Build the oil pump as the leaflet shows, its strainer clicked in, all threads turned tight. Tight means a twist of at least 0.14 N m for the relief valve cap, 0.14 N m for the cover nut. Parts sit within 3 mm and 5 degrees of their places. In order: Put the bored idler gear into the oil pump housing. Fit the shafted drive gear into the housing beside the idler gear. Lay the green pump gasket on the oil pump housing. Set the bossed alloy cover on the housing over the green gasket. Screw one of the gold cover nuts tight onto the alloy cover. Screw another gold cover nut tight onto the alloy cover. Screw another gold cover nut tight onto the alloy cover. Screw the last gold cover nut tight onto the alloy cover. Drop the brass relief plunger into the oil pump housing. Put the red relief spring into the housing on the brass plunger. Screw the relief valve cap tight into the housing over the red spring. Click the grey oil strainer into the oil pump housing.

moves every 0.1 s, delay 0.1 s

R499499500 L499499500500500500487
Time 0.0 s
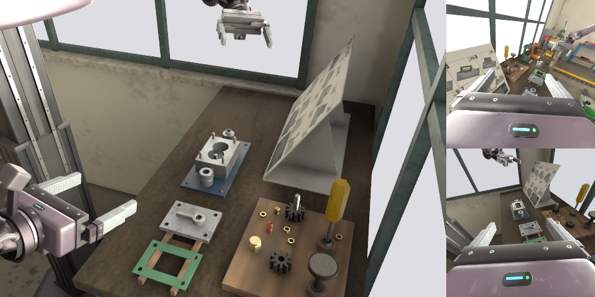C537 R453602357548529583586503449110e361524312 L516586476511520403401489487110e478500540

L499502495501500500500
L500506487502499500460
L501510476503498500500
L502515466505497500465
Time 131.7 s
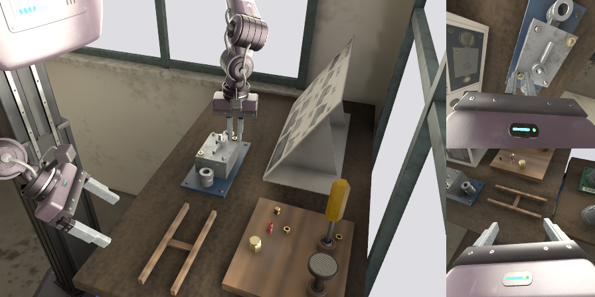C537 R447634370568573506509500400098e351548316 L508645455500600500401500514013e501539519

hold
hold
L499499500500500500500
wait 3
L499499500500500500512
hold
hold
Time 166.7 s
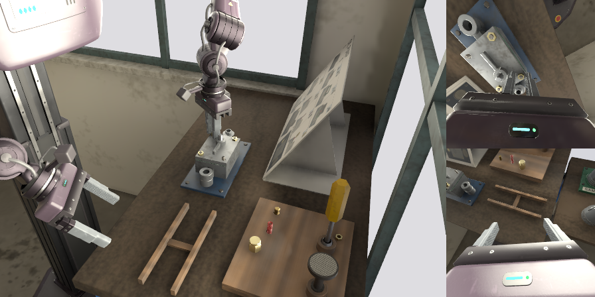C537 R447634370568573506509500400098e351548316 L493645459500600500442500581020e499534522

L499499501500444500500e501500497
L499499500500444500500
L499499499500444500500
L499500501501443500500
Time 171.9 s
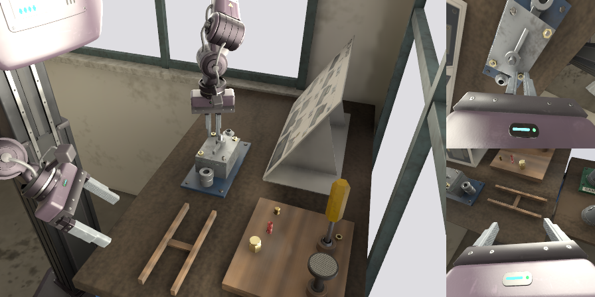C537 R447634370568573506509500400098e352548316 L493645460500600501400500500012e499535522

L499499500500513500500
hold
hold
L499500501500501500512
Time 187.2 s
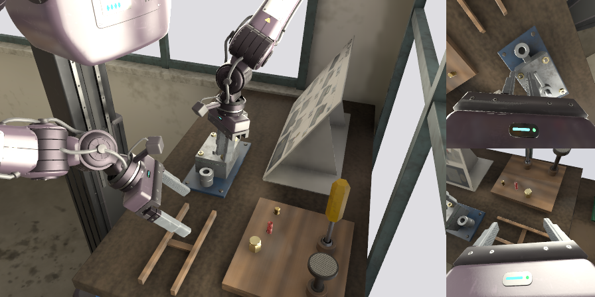C537 R482634376568573506509500400098e387548322 L500644432490599492440500580022e550537486

L499500500501455499500
L500500500501455499500e498509498
L500499501501456500500
L499499501501456500500
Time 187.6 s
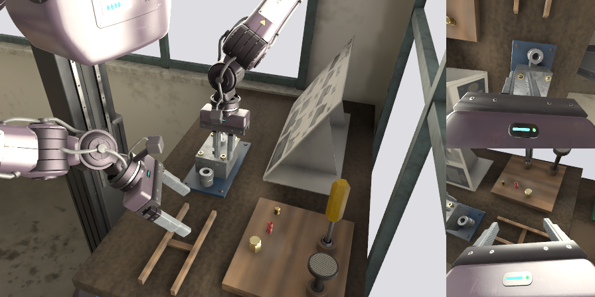C537 R482634376568573506509500400098e387548322 L501644432499600490401500515022e549543488

L499500501502455500500
L500500501502455500500
L500500501501455501500e497508492
L499500501501455501500
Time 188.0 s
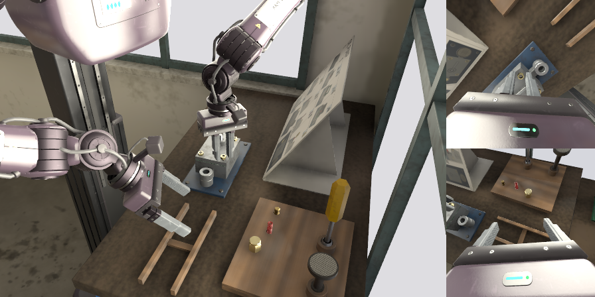C537 R482634376568573506509500400098e387548322 L501644432504600493410500456022e548547486

L500500501501456501500
L500500501501455501500
L499499501501455501500e498507496
L499499501500456502500e500497493
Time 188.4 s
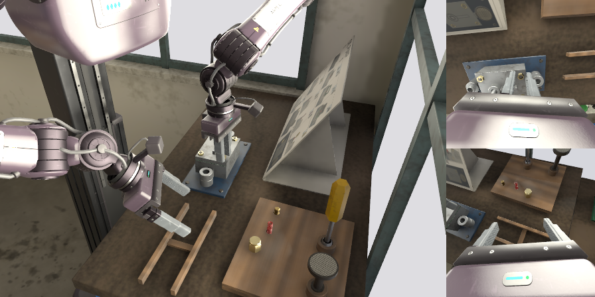C537 R482634376568573506509500400098e387548322 L501644432505600498459500409022e547551484

L500500501500455502500
L500500501500455501500e501499499
L499500502500455501500e502496498
L500500501499456501500
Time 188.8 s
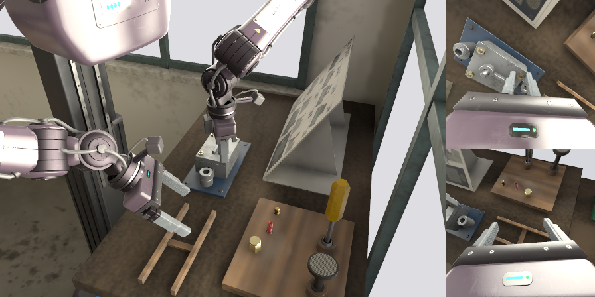C537 R482634376568573506509500400098e387548322 L500644433503600501526500403022e547551482

L499500501499456502500e499502508
L499500502499455501500
L500499501499455500500
L499499501499456500500e499503504
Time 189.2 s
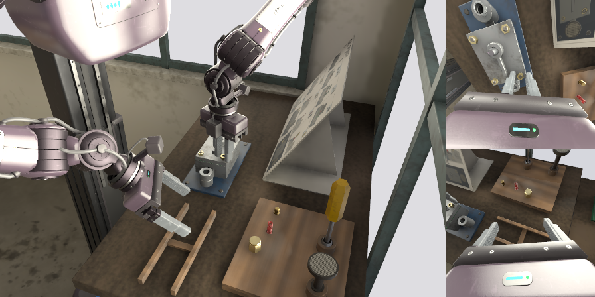C537 R482634376568573506509500400098e387548322 L500644433500600500586500449022e546553486

L499499501500456500500e502496498
L500500501500455500500
L500500500500455500500e499503502
L499500501500455500500
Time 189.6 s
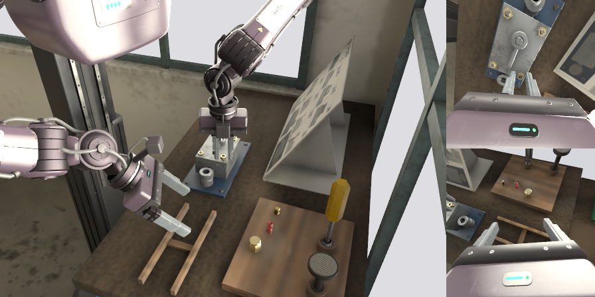C537 R482634376568573506509500400098e387548322 L500644433500600500600500507022e546552486

L499500501500456500500
L500500501499466500478
L500500501500484500500
L499500501500496500500
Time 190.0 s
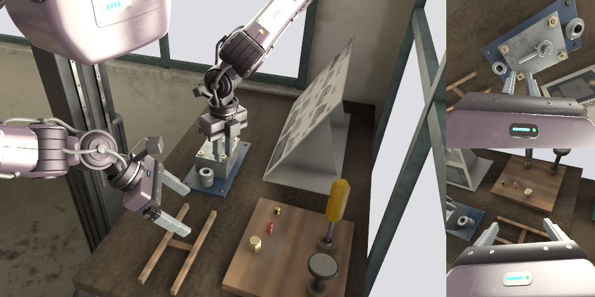C537 R482634376568573506509500400098e387548322 L500644433500600500577500564022e545555488

hold
hold
hold
hold
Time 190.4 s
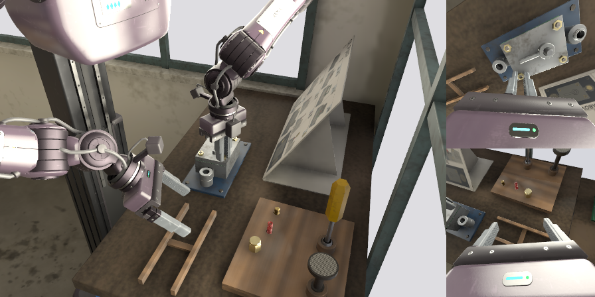C537 R482634376568573506509500400098e387548322 L500644433500600500574500567012e545555488

hold
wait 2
L500499501500524500500e503494496
L500499501500548500500
L500499501500555500500
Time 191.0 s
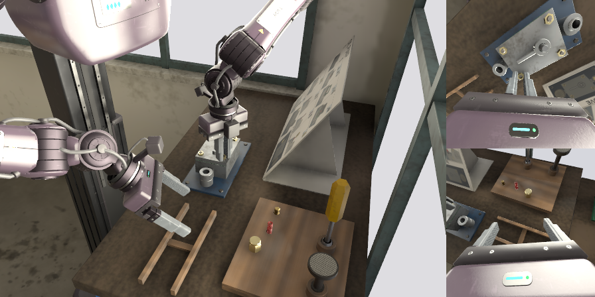C537 R482634376568573506509500400098e387548322 L500644433500600500593500536012e546554487

L500499501500555500500e504490493
L500499501500556500500
L500499501500556500500
L500499501500555500500e503490492
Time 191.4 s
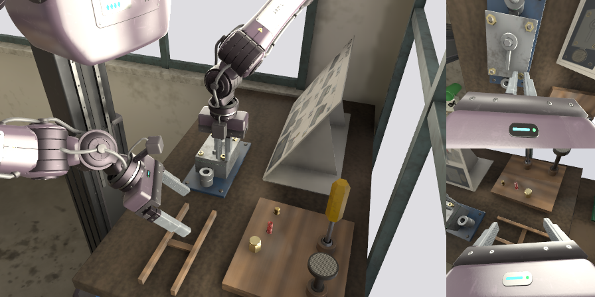C537 R482634376568573506509500400098e387548322 L500644433500600500588500453012e547550484

L500499501500555500500
L500499501500556500500
L500499501500556500500e503489492
L500499501500556500500
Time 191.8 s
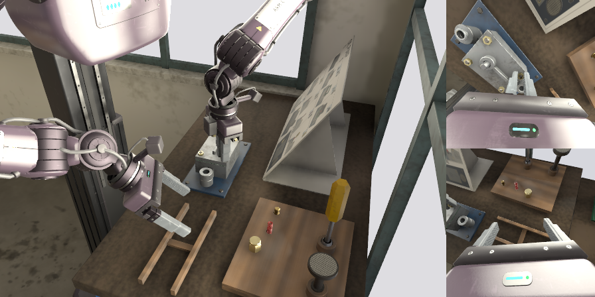C537 R482634376568573506509500400098e387548322 L500644433500600500533500405012e548547481

L500499501500555499500
L500499501500555500500e502488490
L500499501500556500500
L500499501499556500500e501486490
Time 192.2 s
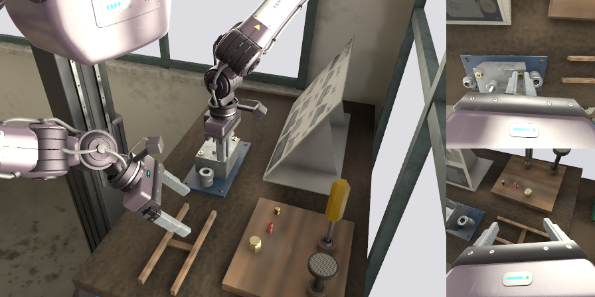C537 R482634376568573506509500400098e387548322 L500644433500600500450500413012e549542477

L500499501500556500500
L500499501500556500500
L500499501500555500500e500493494
L500499501500555500500e500496497
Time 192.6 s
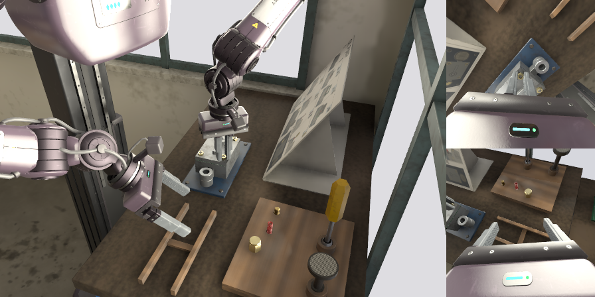C537 R482634376568573506509500400098e387548322 L500645433500600500402500481012e550536473

L500499501500556500500e501496498
L500499501500556500500e500500500
L500499501500556500500e501499501
R500499501 L500498501500555500500e501498501
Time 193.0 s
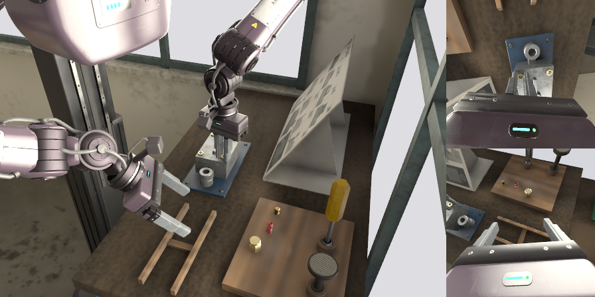C537 R482634376568573506509500400098e387548322 L500645433500600500429500570012e550535472

L500498501500556500500
L500498501500556500500
L500498501500552500500
L500498501500532500500
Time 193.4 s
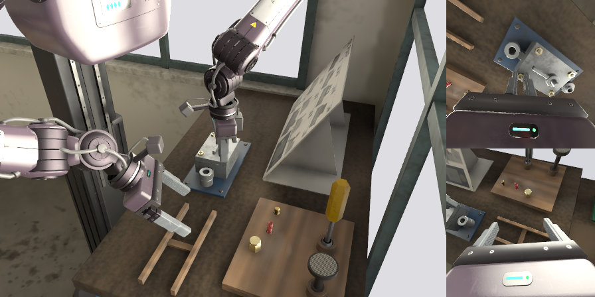C537 R482634376568573506509500400098e387548322 L500645433500600500495500600012e550533469

hold
hold
L500498501500500500500
L500498501500496500500
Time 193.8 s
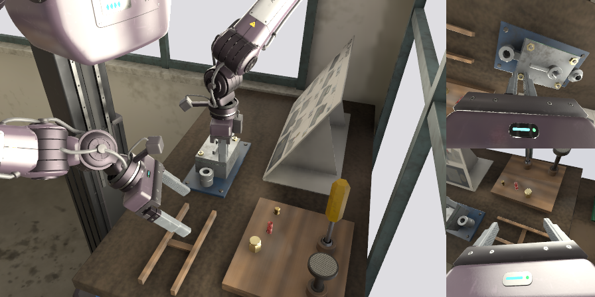C537 R482634376568573506509500400098e387548322 L500645433500600500513500599012e549531468

L500498501500476500500
L500498501500454500500
L500498501500445500500
L500498501499444500500
